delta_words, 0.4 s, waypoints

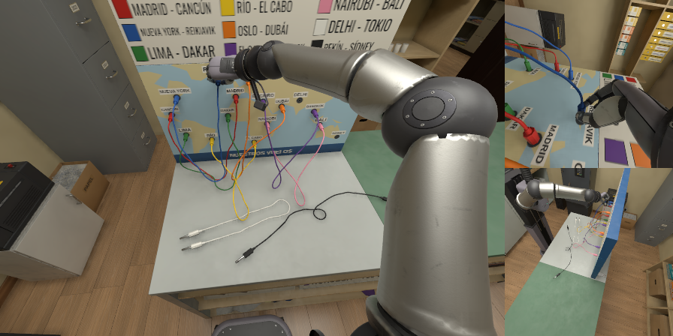R -95 252 540, -26 63 74, -96 -26 -11, 4, tips 13 27 105, 13 51 106, 6 36 62, -9 34 55. Base. Head -6 49. Camera 609, 0 75 66, 100 0 0

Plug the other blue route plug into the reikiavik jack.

R down 1 away 1 tipaway 0 close 4t502520494i503484494m500500495r500500497 B500500500
